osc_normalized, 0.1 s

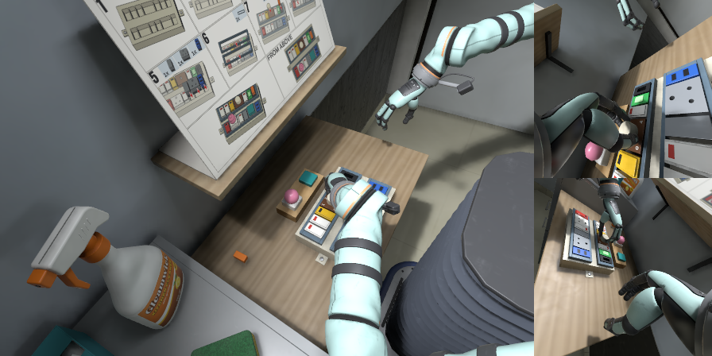R 373 -206 121, 0 0 -100, 71 71 0, 43, tips 13 11 104, 18 68 105, 4 67 105. L 420 40 65, 16 -7 -98, -69 70 -16, 20, tips 13 -22 104, 18 -54 105, 3 -55 105. Base. Camera 269 408 671, 43 -44 -79, -82 -56 -14

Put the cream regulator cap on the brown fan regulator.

[0.000, 0.000, 0.000, 0.000, 0.000, 0.000, -0.08, 0.000, 0.000, 0.000, 0.000, 0.000, 0.000, 0.000, 0.000, 0.000, -0.001, 0.002, -0.017, 0.000, 0.000, 0.000, 0.92, 0.000, -0.009, -0.013, -0.001, 0.007, -0.006, 0.005, 0.006, -0.006, 0.000, 0.000, 0.000]
